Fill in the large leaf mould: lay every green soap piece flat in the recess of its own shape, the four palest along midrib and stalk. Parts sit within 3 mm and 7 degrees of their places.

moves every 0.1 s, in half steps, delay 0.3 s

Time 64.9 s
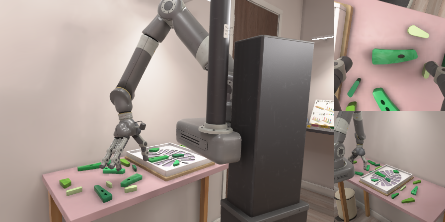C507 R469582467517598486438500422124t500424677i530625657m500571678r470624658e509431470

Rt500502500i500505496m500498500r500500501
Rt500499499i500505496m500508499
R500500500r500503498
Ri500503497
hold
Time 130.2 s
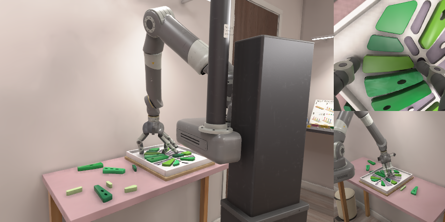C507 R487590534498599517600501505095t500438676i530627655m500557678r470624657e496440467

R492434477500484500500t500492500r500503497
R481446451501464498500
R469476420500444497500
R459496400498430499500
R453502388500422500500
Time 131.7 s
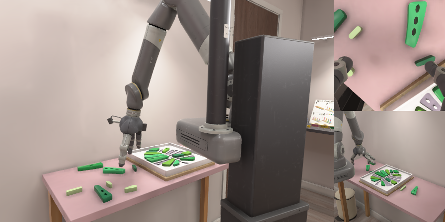C507 R460577471483599501497499600123t500426676i530625657m500572678r470622659e513422449

R464542421497444500500
R476530448497462500500
R489514475499480502500
R497504490
hold
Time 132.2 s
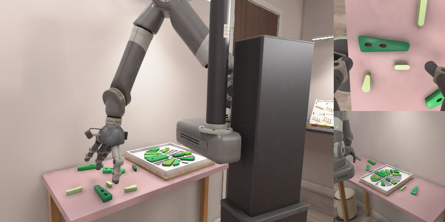C507 R449582444487599490435499576123t500426676i530625657m500572678r470622659e503428447

hold
hold
hold
R500520500
R500540500
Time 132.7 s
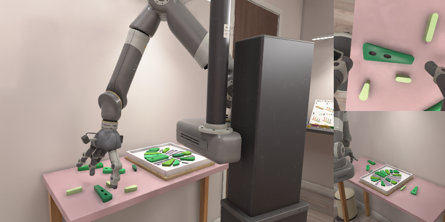C507 R447585438488599488426499567123t500426676i530625657m500572678r470622659e501430447

R500548500
R500542500
R500530500500500500500
R500518500
R500508500
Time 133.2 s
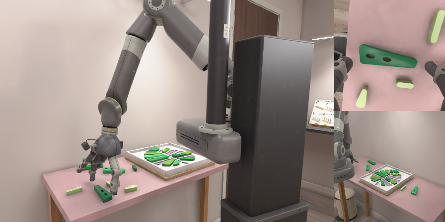C507 R446591438488599488426499567123t500426676i530625657m500572678r470622659e496434449

hold
hold
hold
Rt500508500i500502498m500493500r500505495
hold
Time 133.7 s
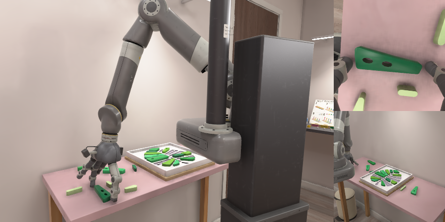C507 R447597438488599488426499567123t500426676i530625657m500572678r470622659e493438450

Ri500501499
Rt500503500r500505495
Rt500504500m500497500
Rt500507500m500496500r500505495
Rt500508499m500495500
Rt500508499m500493500
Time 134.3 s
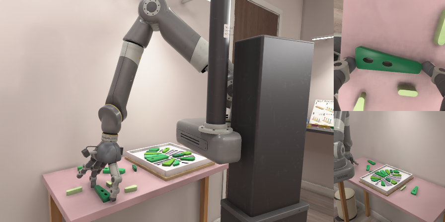C507 R447597438488599488426499567111t500432676i530626655m500566678r470623658e493438450

Rm500491500
Rt500505500m500488500
hold
hold
R500488500
R502472501
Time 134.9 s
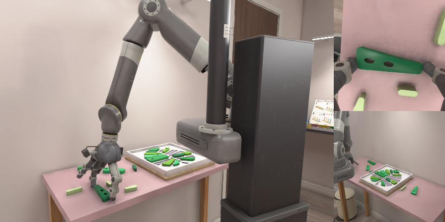C507 R447597438488599488426499567108t500436675i530626655m500567677r470624657e493438450

R502450504500502500500
R506430509500506500500
R521416525500516500500
R538416546500528500500
R556446569498540499500
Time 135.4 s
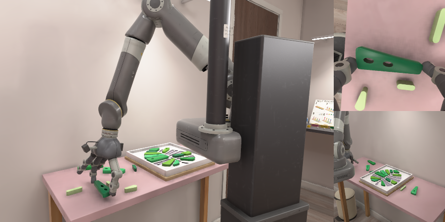C507 R447591439488599488427499568108t500435675i530626656m500566677r470625657e497433449

R570482584498550499500
R574500592500554497500
R576500593501554498500
R577500591500554500500
R575500590500554500500
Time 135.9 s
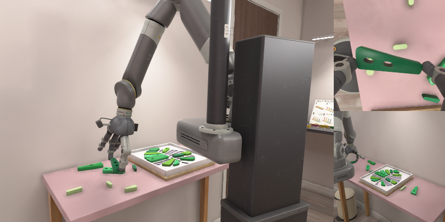C507 R459575453484598492451499587108t500435675i530626656m500566677r470625657e516420449

R574500592501554498500
R574500592501556498500
R574500592501556498500
R574504592501554498500
R569518585501550498500
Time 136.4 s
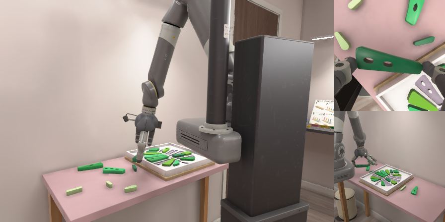C507 R479575479482598500501500600108t500435675i530626656m500566677r470625657e526417456

R562532575501544498500
R544544555501532498500
R528550533503520500500
R512538514503510500500
R502522504
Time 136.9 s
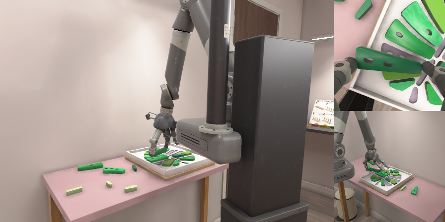C507 R497577501485599508546500589108t500435675i530626656m500566677r470625657e531419467

R498508499
hold
hold
R502506501500498500500
R502512501
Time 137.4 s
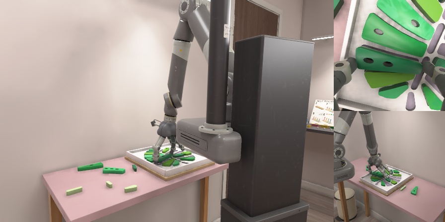C507 R502587507486599510557499582108t500435675i530626656m500566677r470625657e531424479

R500514500502498501500
R500512500
R501510498
R500506500
hold
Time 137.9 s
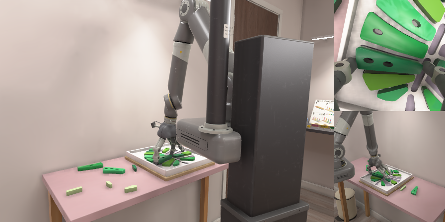C507 R502589508486598510556499583108t500435675i530626656m500566677r470625657e532426483

hold
Rt500495500m500505500
Rt500491500m500508500
R500500500t500490499m500509499
Rt500494500m500506500
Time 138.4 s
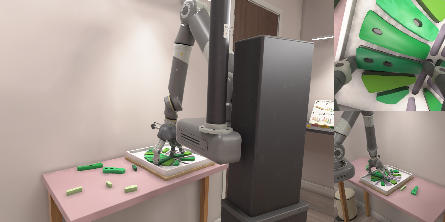C507 R503591508486598511556499583108t500434675i530626656m500566677r470625657e532427485

Rt500498500m500499500
Rt500499501m500497501
Rt500500501m500496501
Rt500501501
Rt500502501
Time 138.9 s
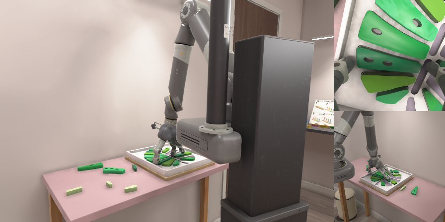C507 R503591508486598511556499583122t500429675i530626656m500574677r470625657e532427485

Rt500502500m500499500
Rt500502499
Rt500502498
R500498500t500494500i500499501m500503500r500501499
R502482501t500492500
R499462502t500493501m500503500
R484446498
R468442496500502500500m500501500
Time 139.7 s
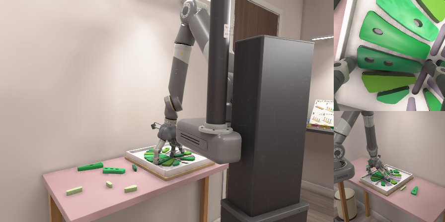C507 R502591507486598511556499583115t500431675i530626656m500570678r470625657e532427485

R439460495502504501500e465484432
R409486493503506502500e448504457
R390500491503508502500e432518465
R378500490503508502500e430524463
R374500489500508503500t500501500e430528461
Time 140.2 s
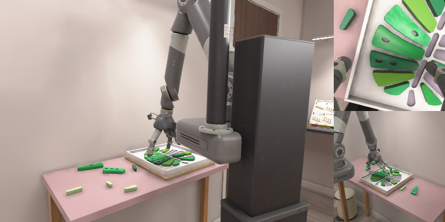C507 R495578507485598512557499582126t500424676i530625656m500573678r470624658e528420467

R374500489500508503500e424534454
R371500490502508501500e424538452
R369500489502508501500
R371500490502508501500
R373500491505508504500
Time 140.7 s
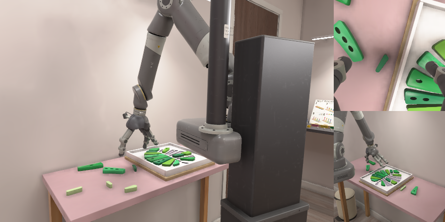C507 R466578505484598514563499577126t500424676i530625656m500573678r470624658e508427456

R378514490508508509500
R388536487511506513500
R414540492509504512500
R446528495508504509500
R476512499505502506500
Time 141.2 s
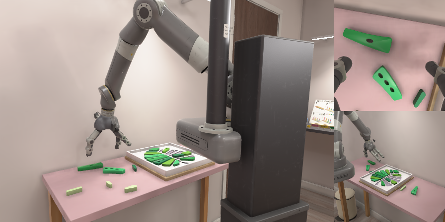C507 R426579502483597519570498571125t500424676i530625656m500573678r470624658e488441443

R494504501
hold
R502500501
hold
R502514501502500501500
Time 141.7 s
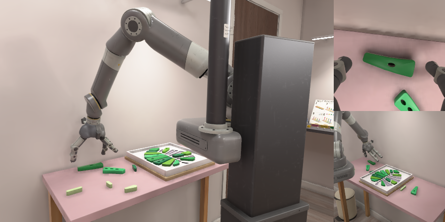C507 R412586500479595524572499569125t500424676i530625656m500573678r470624658e481450438

R502534501
R502544501500500503500
R500542500
R503532500
R501522498
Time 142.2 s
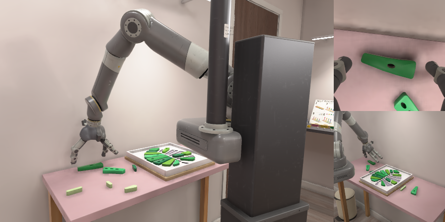C507 R413589500478594525572499569125t500424676i530625656m500573678r470624658e480452439

R500510500
hold
R502500501
hold
Rt500503500i500501499m500495500r500504496
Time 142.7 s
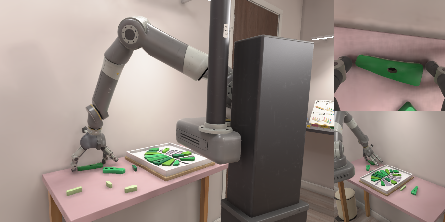C507 R413597500477594525572500569125t500424676i530625656m500573678r470624658e477457442

Rt500507500m500492500
Rm500492500
hold
Rm500497500
Rt500506500m500496501
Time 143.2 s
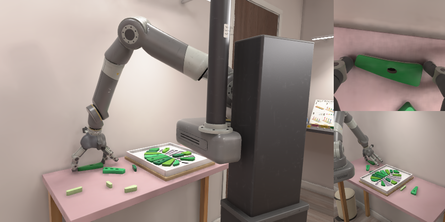C507 R413597501477594525572500569119t500427676i530626656m500569678r470624658e477457442

Rt500508499m500494500
Rt500509499m500492500
Rt500508499m500490500
Rt500507501m500487501
Rm500484501
hold
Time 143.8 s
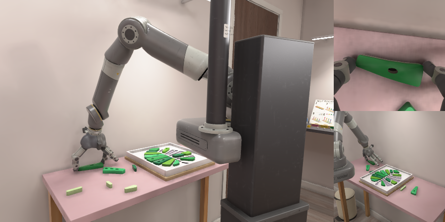C507 R413597501477594525572500569112t500432675i530626656m500567678r470625657e477457442

hold
R500488500
R500472500
R504450501
R512430504
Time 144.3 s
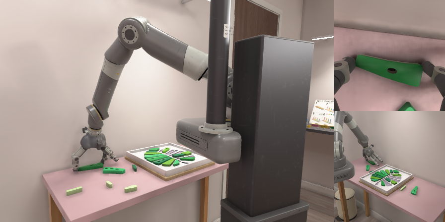C507 R413597501477594525572500569111t500431675i530626656m500565678r470625657e477457442

R532414511496498495500
R555412520493496492500
R580438534492494491500
R600472543492494491500
R608492545492492491500
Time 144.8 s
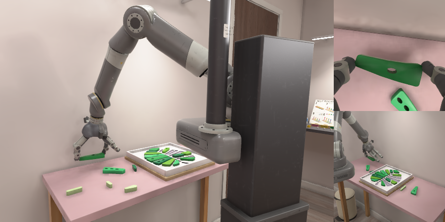C507 R416582502478594524572499570111t500431675i530626656m500565678r470625657e484446440

R610496543493492492500
R610498543496492495500
R610500543498492496500
R610500543498494499500
R610498543498494499500
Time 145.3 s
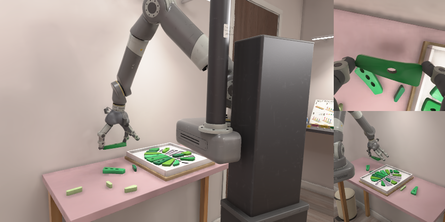C507 R442573512483597516567499574111t500431675i530626656m500565678r470625657e499432452

R611498544498492499500
R611500542500492500500
R611500542502494501500e563486539
R608500542502494501500e555490530
R605502540502494504500e553492529
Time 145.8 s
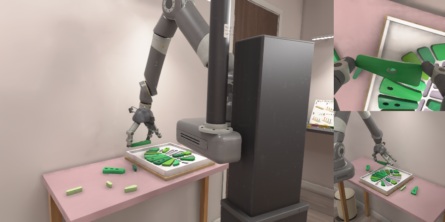C507 R473573524483597514561499579111t500431675i530626656m500565678r470625657e516425467

R602502540504494505500e555494530
R591512535505494506500e552502538
R576526528505494506500e549512548
R565538523505494506500e547520554
R550544519505496506500e551526559
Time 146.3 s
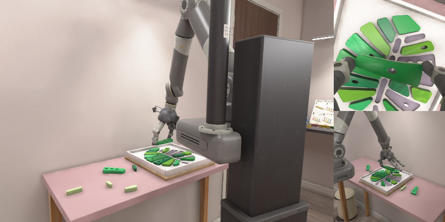C507 R500574534479597515556499583111t500431675i530626656m500565678r470625657e533422477

R536548512504498505500e551530559
R520538507
R504522501
R498508499
hold
